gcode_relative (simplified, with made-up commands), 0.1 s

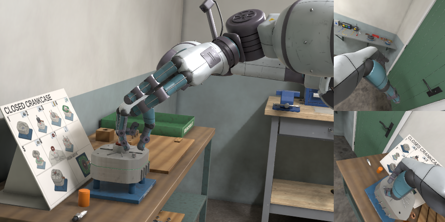R 678 127 1019, 0 0 -100, 86 51 0, 9, tips 21 38 153, 24 79 155, 8 54 92. L 533 590 1235, 79 4 -61, 8 -100 4, 119, tips 21 14 152, 30 -130 154, 6 -130 154. Base. Camera 272 1553 1380, 21 -96 -17, -97 -23 7

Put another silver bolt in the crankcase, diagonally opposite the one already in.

T1 G91 G1 X5.8 Y-18.1 Z6.6 A0.0 B0.0 C0.0 S11.5
